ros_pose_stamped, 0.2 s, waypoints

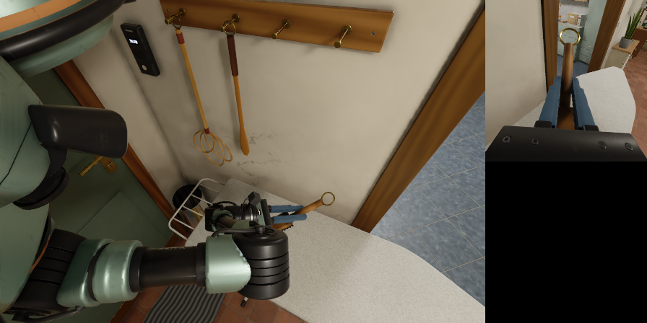R 520 102 1156, 96 -13 -25, -13 -99 0, 17. Camera 329 -171 1788, 11 63 -77, 96 -28 -9
pose: {position: {x: 0.5204, y: 0.1019, z: 1.1560}, orientation: {x: 0.789, y: -0.053, z: 0.611, w: 0.040}}
gripper: {position: 0.0170}

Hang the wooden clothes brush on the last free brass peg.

pose: {position: {x: 0.5368, y: 0.1117, z: 1.1947}, orientation: {x: 0.755, y: -0.009, z: 0.656, w: 0.004}}
gripper: {position: 0.0000}
